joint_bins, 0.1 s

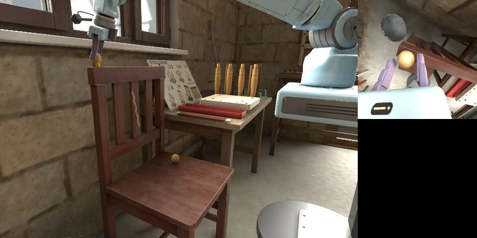R joints -41 66 -33 42 10 71 144, 723 371 915, 30 8 -95, 57 -81 12, 47. Torso joints 483. Camera 115 873 892, 49 -83 -25, -86 -51 1

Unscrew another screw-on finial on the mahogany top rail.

128 130 126 127 129 132 142 165 128
